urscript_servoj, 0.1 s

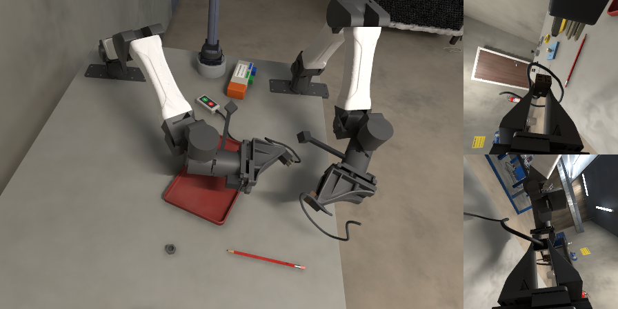R joints 33 57 63 -20 33 94, 480 174 156, -2 100 -10, 23 10 97, 24. L joints -10 27 122 -47 55 92, 579 258 124, 89 -42 -17, -22 -7 -97, 24. Camera 958 34 717, -63 5 -77, -2 100 9
servoj([0.5781, 0.9977, 1.1031, -0.3465, 0.5681, 1.6486]) # right
rq_move(173) # right
servoj([-0.1783, 0.4710, 2.1249, -0.8120, 0.9611, 1.6115]) # left
rq_move(173) # left

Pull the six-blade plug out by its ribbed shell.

servoj([0.5809, 0.9881, 1.1018, -0.4036, 0.5647, 1.5958]) # right
rq_move(207) # right
servoj([-0.1801, 0.4718, 2.1305, -0.7551, 0.9731, 1.6722]) # left
rq_move(207) # left
